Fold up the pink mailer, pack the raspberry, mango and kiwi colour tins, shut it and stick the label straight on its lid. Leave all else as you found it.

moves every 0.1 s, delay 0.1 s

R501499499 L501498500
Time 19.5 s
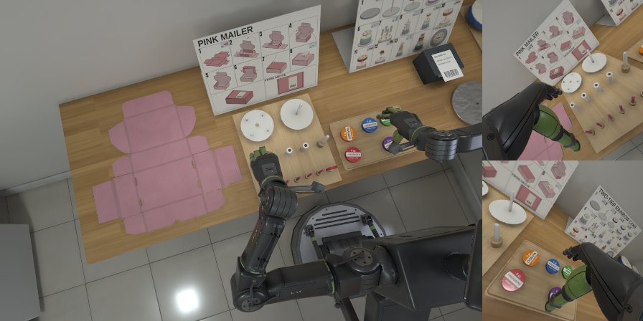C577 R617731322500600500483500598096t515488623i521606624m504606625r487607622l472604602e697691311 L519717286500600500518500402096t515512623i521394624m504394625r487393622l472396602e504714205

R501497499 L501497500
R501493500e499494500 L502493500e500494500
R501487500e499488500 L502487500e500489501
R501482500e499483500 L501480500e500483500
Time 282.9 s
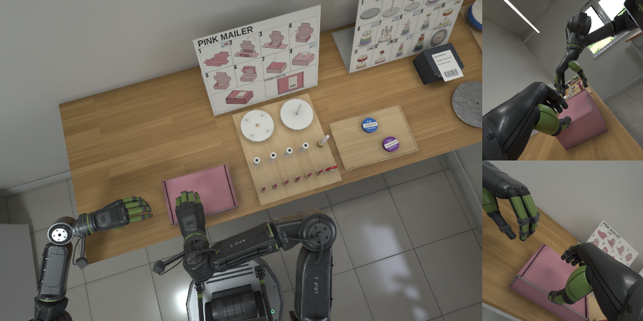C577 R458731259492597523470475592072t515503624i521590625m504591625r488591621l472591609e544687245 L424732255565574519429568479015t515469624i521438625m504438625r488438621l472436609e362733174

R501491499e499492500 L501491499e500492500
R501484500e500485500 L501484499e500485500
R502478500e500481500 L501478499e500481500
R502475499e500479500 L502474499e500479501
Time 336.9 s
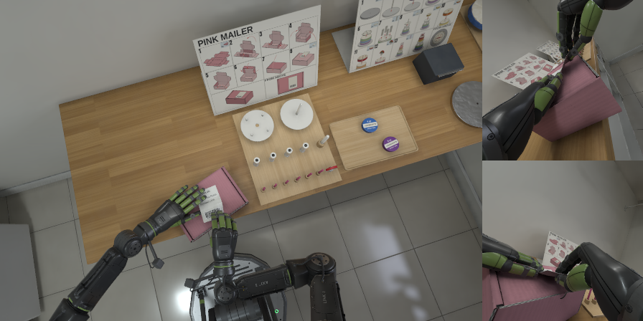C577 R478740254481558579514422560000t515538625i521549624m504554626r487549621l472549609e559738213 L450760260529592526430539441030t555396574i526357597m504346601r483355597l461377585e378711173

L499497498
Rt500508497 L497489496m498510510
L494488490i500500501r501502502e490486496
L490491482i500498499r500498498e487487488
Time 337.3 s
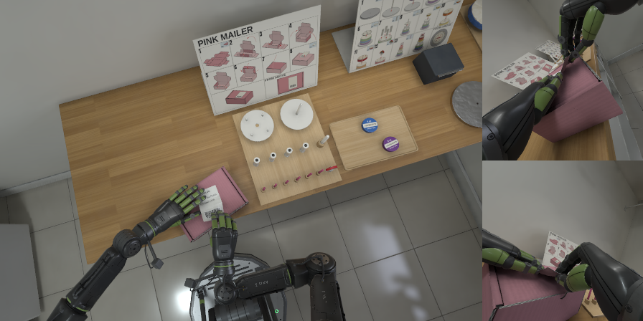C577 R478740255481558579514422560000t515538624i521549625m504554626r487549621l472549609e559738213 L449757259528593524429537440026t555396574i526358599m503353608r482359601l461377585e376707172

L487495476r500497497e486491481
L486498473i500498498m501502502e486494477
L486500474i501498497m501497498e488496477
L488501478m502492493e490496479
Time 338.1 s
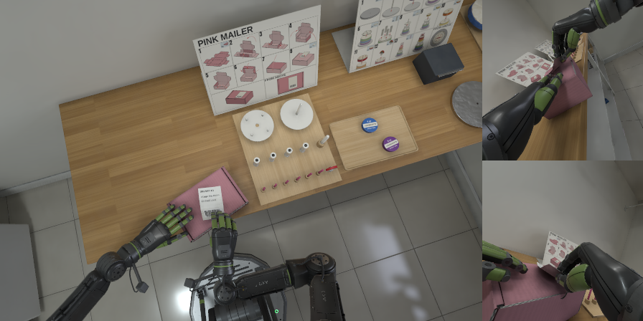C577 R478740255481558579514422560000t515539624i521551625m504552625r487549621l472549609e559738213 L440759243527593523429536439029t555396574i527357596m504347602r483356598l461377585e369705158

L500508498
Li500501502m500502503
Lt499500500m501503504l500501501
Li500502503
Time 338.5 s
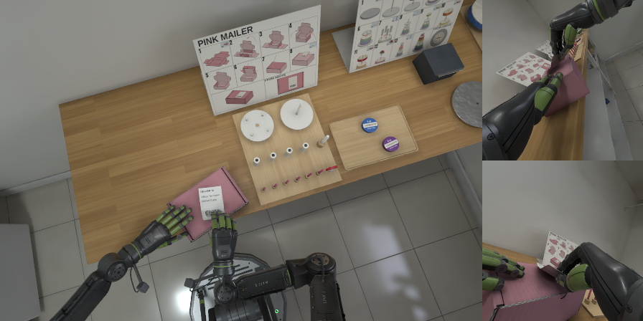C577 R478740254481558579515422560000t515539624i521551625m504552625r487549621l472549609e559738213 L440760243528593525429537440031t555396574i527355595m504344599r483353595l460377584e369706157

R501499500 Lt500500501m501504505r500503503
R500493502 Lt501500501i500503503m500505505r499503504l500501502
R500487504 Lt500500501
R499485506 Lt501500500l499501501
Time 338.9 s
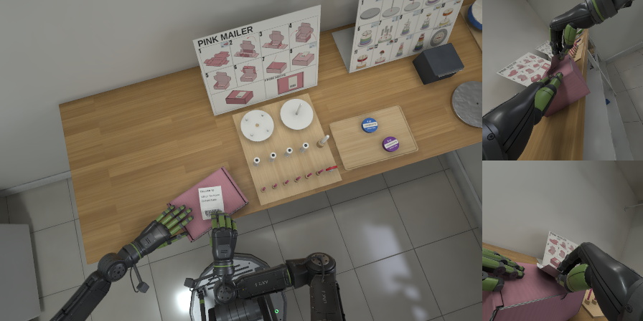C577 R477738255481558579515422560000t515539624i521551625m504552625r487549621l472549609e558737214 L440760243528593525429538440031t555396574i527356596m504345600r482354596l460378585e369706157

R499485506 Lt502501500m501505505r500504504l499500500
R498485506500499500500
R498485506500498500500e499493510 Lt500500501m501505506r500504504l500499500
R499485506500497500500 Lt499500500
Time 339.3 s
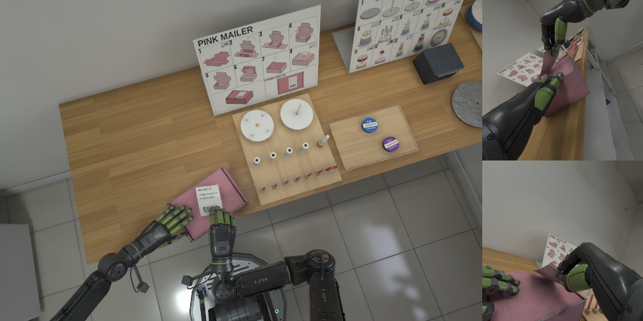C577 R476733258481558579514422561000t515539624i521551625m504552625r487548621l472549609e557736216 L440760244528593525429538440030t557396574i527356596m504346600r482354596l460377585e369706157

R499485506500497501500 Lr500504505
R499487507500495501500 Lt497499500m501505506
R498488506500493500500i500496498m501500500 Lt494498500l500500499
R497488505501492500500 Lt498499500i500503503m501506507
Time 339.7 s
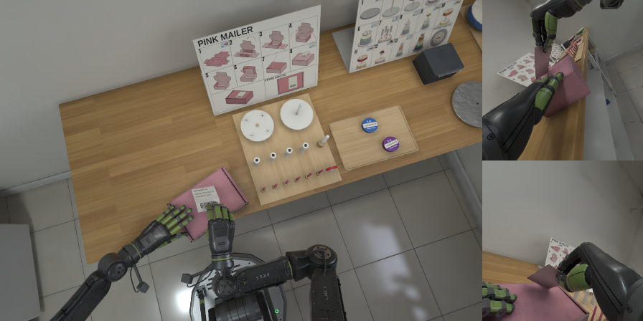C577 R475726261475558577510422562000t515539624i521551625m504552625r487548621l472549609e560732221 L440760244529592525429538440030t555396574i527356596m504346601r482354597l460377585e369706157

R497490505501490500500 Lt502501500r500504505l500500499
R497490505500489500500
R498491506500490500500 L500505498l500500501
R499494503500493500500 Li500503503r500505505
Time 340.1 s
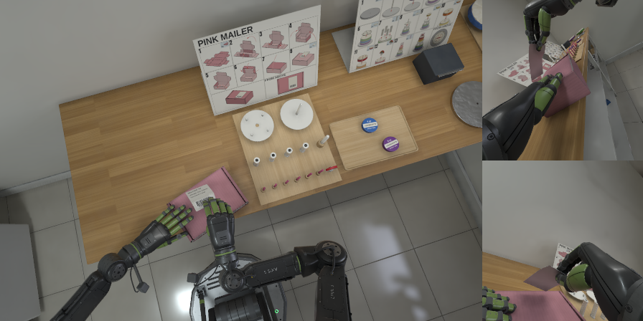C577 R473722264465558573501422562000t515539624i521550624m505553626r487548621l472549609e566727223 L440760244529592525430538440030t555396574i527357597m504346601r482355597l460377584e369706157

hold
Li499503503m500506507
Li500502502r499504504l500500499
R501500500501500500500 Lm500505506
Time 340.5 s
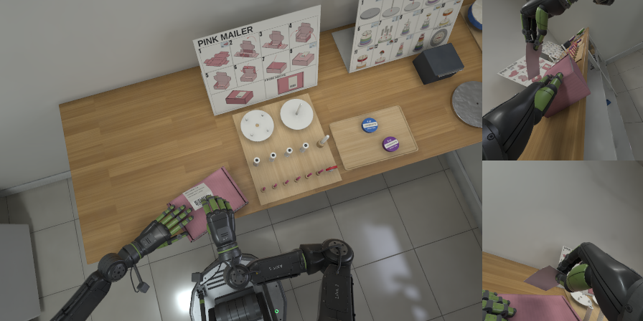C577 R472721264461558572498422562000t515539624i521550624m505553626r487548621l472549609e567726224 L440760244529592526430538440029t555396574i527357597m504346602r482355598l460377586e369706157

R501502499503499496500e503496503 Lm501505505l500500499
R501505499505497492500
R501506499506496491500 Li500502503
R501506498507496491500 Lm501506506
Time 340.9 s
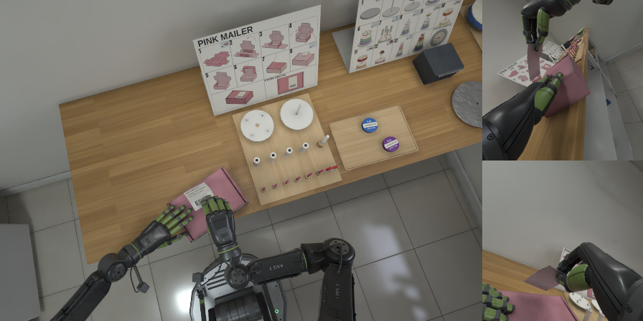C577 R473723264464557574490419558000t515539624i521550624m505553626r487548621l472549609e569724225 L440760244529592525430538440030t555396574i527357597m504346602r482355597l460377585e369706157

R501506498506496492500
R501508498505497493500
R502510497 Lm501506506r500503504
R503513496501499499500 Li500502502
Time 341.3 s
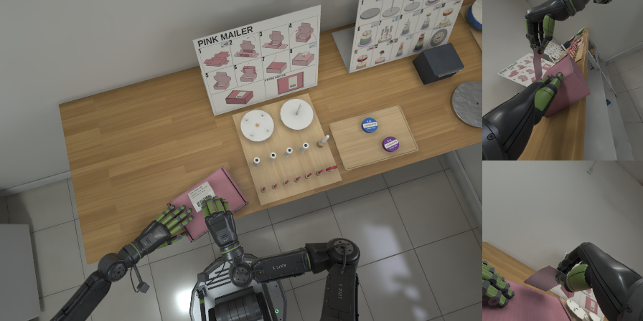C577 R473726263466555577478416550000t515539624i521550624m505553626r487548621l472549609e571724224 L440760244529592525430538440029t555396574i527357597m504347602r482355597l460377585e369706157

R504512495e504501497
R505512493t501504499m499499500 Li500501502m501506507r500504504
R505511494
R504511494
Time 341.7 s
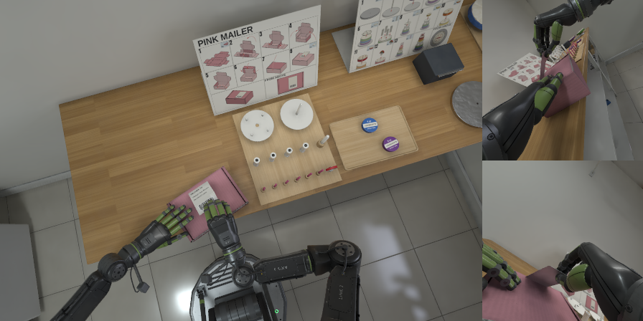C577 R474731261466554577478416550000t515539624i521550624m504553626r487548621l472549609e573724223 L440760244529592525430538440030t555396574i527357597m504346601r482355598l460377585e369706157

R503511495 Li500501501
R503511496 Li500502502
R503511496 Li500501501m501507507
R503510497 Lr500503503
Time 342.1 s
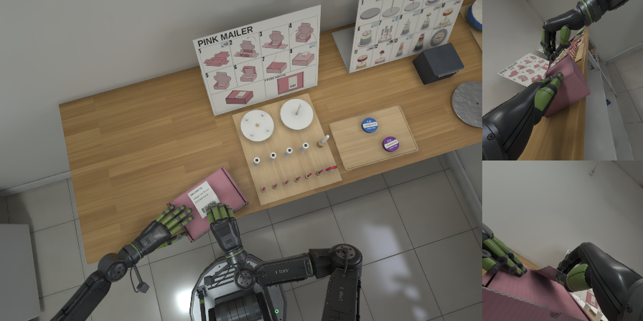C577 R476737260466554577478416550000t515539624i521550624m504553626r487548621l472549609e574726220 L440760244529592526430539440029t555396574i527357598m504346602r482355598l460377585e369706157

R502506498
hold
Li500500499
hold
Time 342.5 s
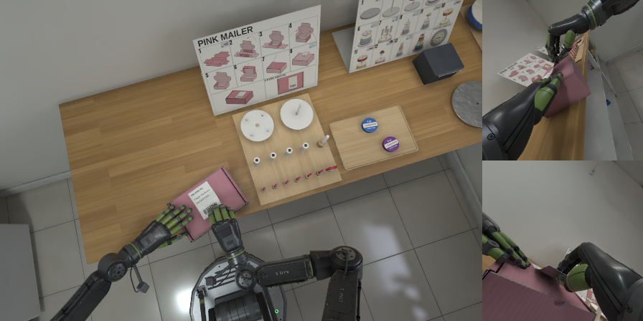C577 R476740259466554577478416550000t515539624i521550624m504553626r487548621l472549609e574727219 L440760244529592525430539440029t555396574i527357598m504347602r482356598l460377585e369706157

Li500500499
Li500500498
Li500500498m500506506
R500498500 Li500500498
Li500499497r500502503
Li500498496m501506506
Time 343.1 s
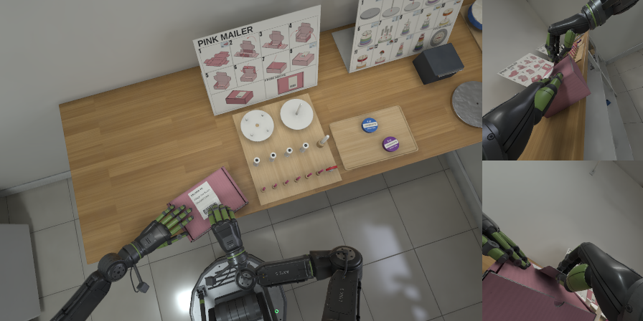C577 R476739259466554577478416550000t515539624i521550624m504553626r487548621l472549609e574727219 L440760244529592525430539440029t555396574i527357598m504347602r482355598l460377585e369706157

Li500498495
Rt500504499m501498499 Li500497494
L500499499i501498495r500504504
L501489500i500501501m501507508r500504504
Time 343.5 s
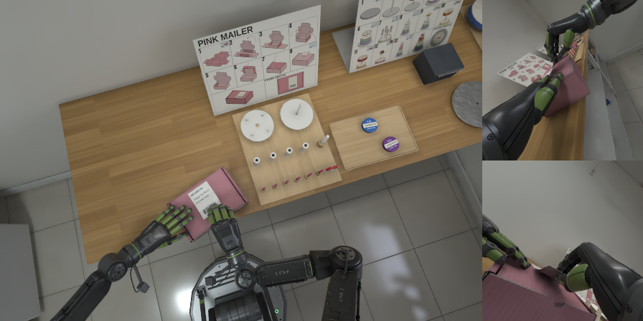C577 R476739259466554577478416550000t515539624i521550624m504553626r487548621l472549609e574727219 L440760244529592525430538440031t555396574i527355594m504346601r482354597l460377585e369706157

L504485505i500502504m501507507
L508488514m500503503r500499499
L513492522i500501502m499496496r500497497
L515496525m499494494e512502527
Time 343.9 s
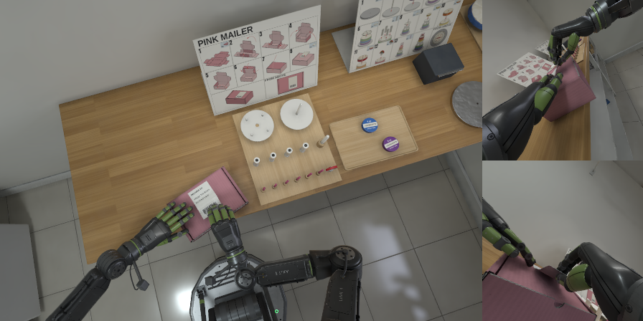C577 R476739259466554577478416550000t515539624i521550624m505553626r487548621l472549609e574727219 L442756248527593523429536439027t555396574i527356596m505353608r482357600l460377585e371705164

L514500523e513503524
L511503518m500498497e512505518
L508506511m500499499e509506511
L505509504e507507506
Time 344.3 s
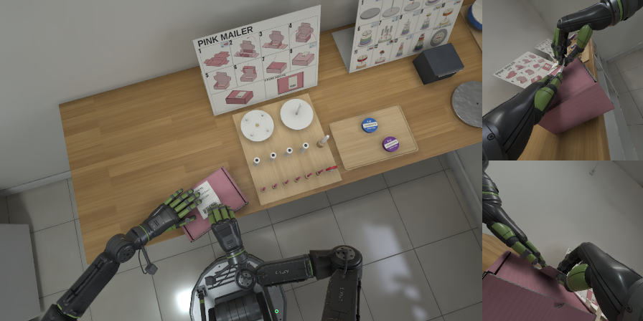C577 R476739259466554577478416550000t515539624i521550624m505553626r487548621l472549609e574727219 L447756257527594523429535439029t555396574i527356596m504348603r482355598l460377585e375706171

L502511501e505507502
L501512500e505508501
L501512499r500500499e504507501
Li500502503e503503502
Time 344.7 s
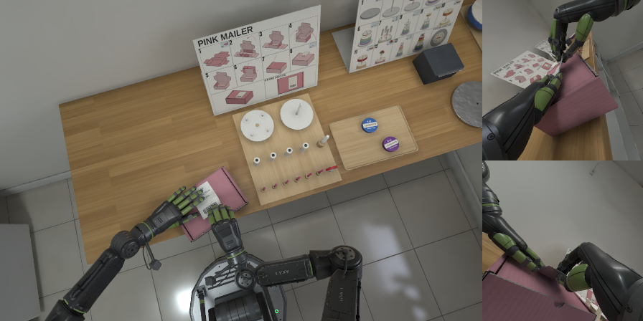C577 R476739259466554577478416550000t515539624i521550624m505553626r487548621l472549609e574727219 L448760259528593524429537440032t555396574i527354594m505344599r482353595l460377585e377709172

R501499499 Lm499503504r500502503
Li500504505m499504505r500502502
Li500506507m499505506r500504505
Rt501502500i500499500m500499500 Lm499506507
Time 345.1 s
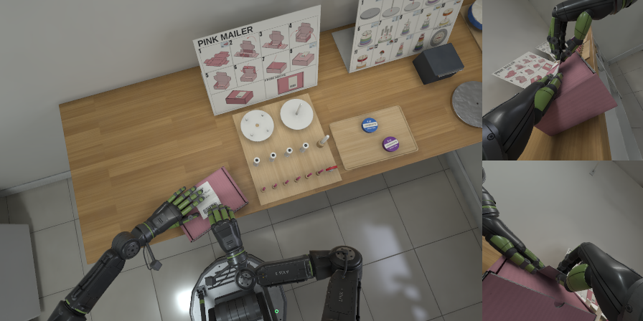C577 R476740259466554577478416550000t515539624i521550624m505553626r487548621l472549609e574727219 L448761259529592525430539440033t555396574i526353593m505343598r482352594l460377585e377710172

R501497500t499500500i500499500m500499500 Li501506507m499506507r500504505
R500496500t500498500i500502500m500502500r500502500l500502500 Li501506507m499506507r500505505
R500496501t500496500i500505500m500505500r500505500l500505500 Li501506507m499506507
Rt500500499i500501500m500502500r500501500l500501500 Li501507507m499507507r500504505
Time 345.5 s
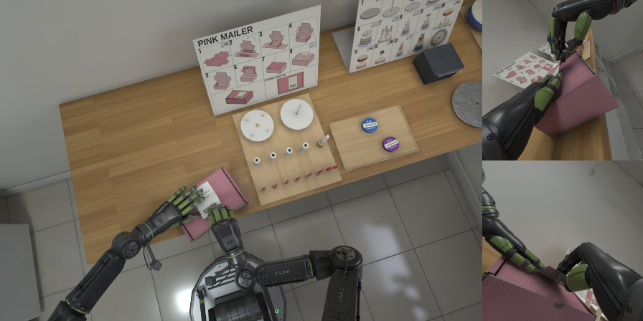C577 R476739259466554577478416550001t515536625i521551624m505553626r487550621l472550609e574727219 L449760259529592526430539440031t555396574i527355595m505345600r482354596l460377585e377710172

R501497500t500499499i500502500m500502500r500502500l500502500 Li501507507m499507507r500504505
R501496500t500492499i500510500m500510499r500508499l500515500 Lm499507507
R501496500t500491500i500511501m500510500 Li501506507m499507508
R501497500t500490499i500511501m500509500r500513501 Li501507508r500504504
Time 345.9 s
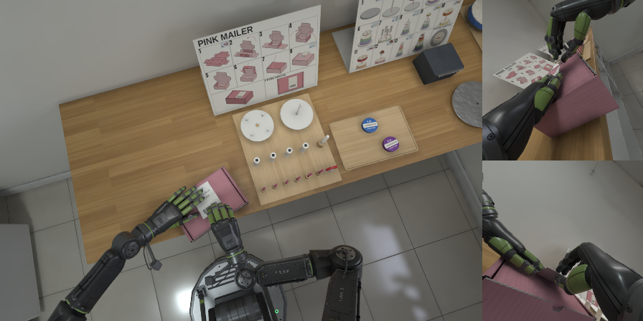C577 R476738260466554577478416550016t515529624i521559624m505561625r487556620l472560609e574727219 L449760259530592526430539440030t555396574i527356596m505346601r482355597l460377585e377710172

R500497500i500506500r500510502l501507500 Lm498507508
R500496500t500494499i500506500m500505500r500510501l500507500
R501496499l500505500
R501497499i500503500
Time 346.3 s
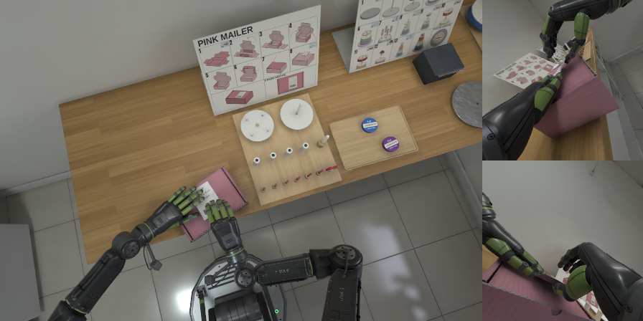C577 R476737260466554577478416550032t515520624i521567625m504568625r487568622l472570609e574726220 L449760259530592526430540441030t555396574i527357597m505347602r482356598l460377585e377710172

Rt499500500e499498503
Rt499501500
Rt499502500 Lr501503504
Rt500503500
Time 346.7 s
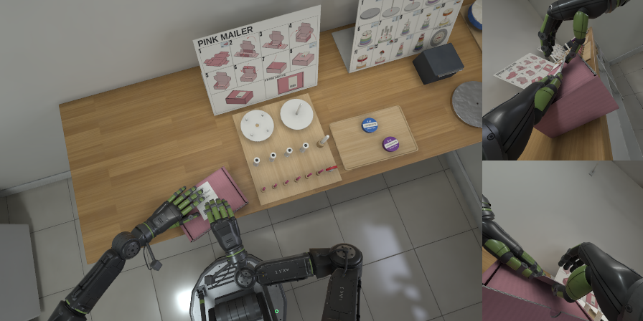C577 R476736260466554577478416549037t515518624i521570625m504570626r487571621l472573609e574726221 L449760259530592526430540441030t555396574i527357597m504347602r482356598l460377585e377710171

Rt500503501
Rt500504501 Li500505506r501503503
Li500505505
R502499497t500502500 Li500505505
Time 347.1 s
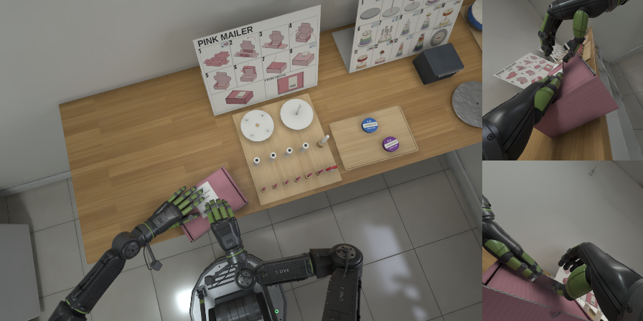C577 R476736260466554577478416550033t515522625i521570625m504570626r487571621l472573609e574726221 L449760259530592526430540441030t555396574i527357598m504346602r482355598l460377585e377710172

R506498491
R510497486
R512497485
R513496488t500503499m500499499r500499500l500499500
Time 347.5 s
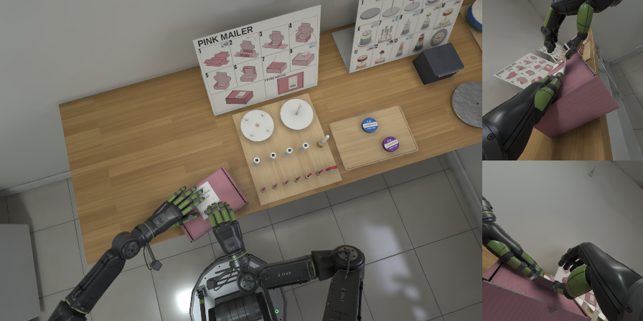C577 R478736257466554577478416550032t515523625i521570625m504570626r487571621l472573609e576726219 L449760259530592526430540441030t555396574i527357598m504346602r482355598l460377585e377710172

R517493495t501508498i500498499m500498499
R522491502t500501500i500501500m499500500r500496500l500496500e521484499 Li500504504
R527489508t500502500i500499500m500499500e526477500
R523490509t500505499i500498500m500499500
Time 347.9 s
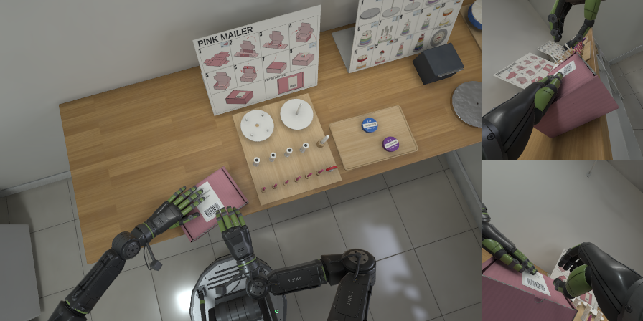C577 R487733255466554577478416550027t515527624i521570625m504569625r487568621l472570609e587720217 L449760259530592526430539441030t555396574i527357597m504346602r482355597l460377585e377710172

R512495505i499496500m500498500 Li499504504
Rt500498501i500499501m500498501
Rt500498501i500501500m500500501
Rt500496501i500499500m500499500
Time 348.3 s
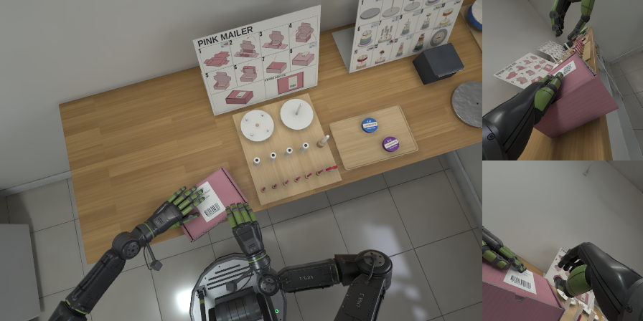C577 R492731257466555576478416550022t515530624i521567625m504567626r487567621l472569609e590717217 L449760259530592526430539441030t555396574i527357597m504346602r482355597l460377585e377710172

R500499500 Lm499508507
R500499500499500500500t500499500i500498500m500498499r500499500l500499500
R501501506495496497500t500503500i500501500
R502503512490492493500t500502500i500498500m500498500r500498500l500498500 Lm499509509
R503505515488490492500t500505499m500499500
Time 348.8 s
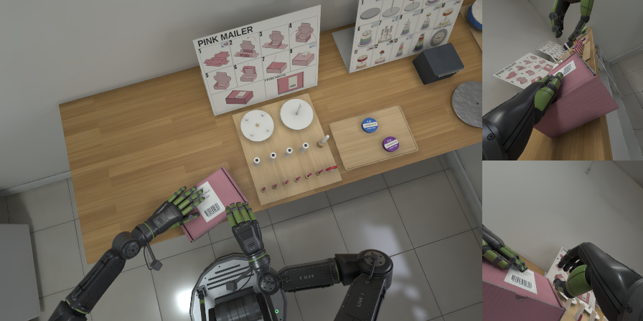C577 R492732259465560572473420553022t515529624i521567625m504566625r487566621l472568609e592712218 L449760259530592526430539441029t555396574i527357597m504347601r482355597l460377585e377710172

R502505514487490492500t500501500m500498500r500498500l501498500
R502504515487490492500t500504499i500499500m500499500 Li500504505
R502504514487490492500t500500501i500498500m500498500l500499500
R502506513489491493500t500503500m500499500r500499500l500499500
